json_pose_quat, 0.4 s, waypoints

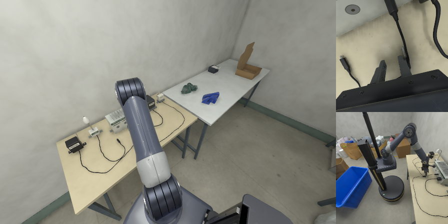R 501 -275 36, 24 -9 -97, -35 -94 0, 32. Base. Camera -14 82 782, 39 -62 -68, -84 -54 0
{"arm": {"position": [0.501, -0.275, 0.036], "rotation": [0.021, 0.976, -0.178, 0.125], "gripper": 0.032}, "base": [0.000, 0.000, 0.000]}

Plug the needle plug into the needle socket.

{"arm": {"position": [0.466, -0.300, 0.033], "rotation": [0.021, 0.976, -0.177, 0.125]}}
